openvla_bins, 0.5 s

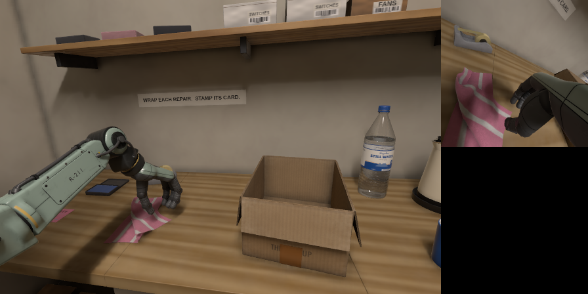R -191 179 696, 5 96 28, 64 -24 73, 35, tips 20 29 148, 27 83 150, 5 83 150, -16 83 146. Camera 417, -5 -96 -28

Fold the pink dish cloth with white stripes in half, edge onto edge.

128 139 131 128 128 128 78 128 128 128 128 128 128 128 128 128 128 128 128
